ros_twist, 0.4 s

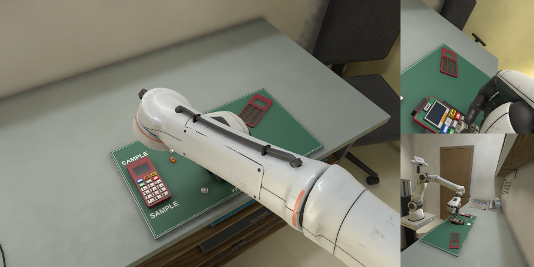R 612 -21 57, 2 -7 -100, 3 -100 7, 0, tips 24 51 155, 26 82 157, 9 62 95, -14 59 85, -30 58 77. Base. Camera 262 267 688, 53 -35 -77, -50 -86 5

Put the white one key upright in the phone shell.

twist: {linear: {x: 0.001, y: 0.013, z: -0.034}, angular: {x: -0.01, y: -0.01, z: -0.29}}
gripper: {position: 0.000}
thumb: {thumb_x: 0.000, thumb_y: 0.000, thumb_z: 0.000}
index: {index_x: 0.000, index_y: 0.000, index_z: 0.000}
middle: {middle_x: 0.000, middle_y: 0.000, middle_z: 0.000}
ring: {ring_x: 0.000, ring_y: 0.000, ring_z: 0.000}
little: {little_x: 0.000, little_y: 0.000, little_z: 0.000}
cmd_vel: {linear: {x: 0.000, y: 0.000}, angular: {z: 0.000}}
